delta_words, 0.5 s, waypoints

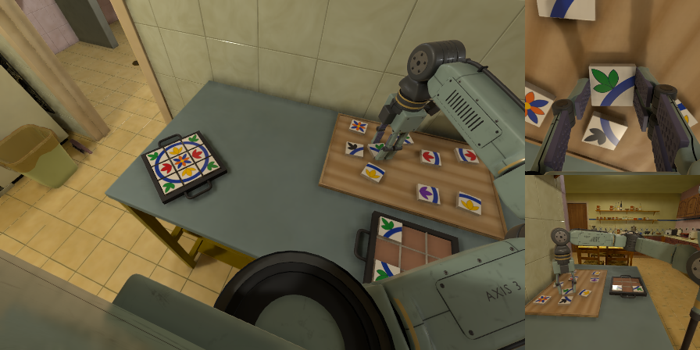R 335 480 437, 0 100 0, 12 0 -99, 47. Base. Head 21 55. Camera 512, 0 82 58, 100 0 0

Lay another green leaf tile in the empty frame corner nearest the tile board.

R right 1 up 21 near 6 cw 1 close 10 B500500500 E499501
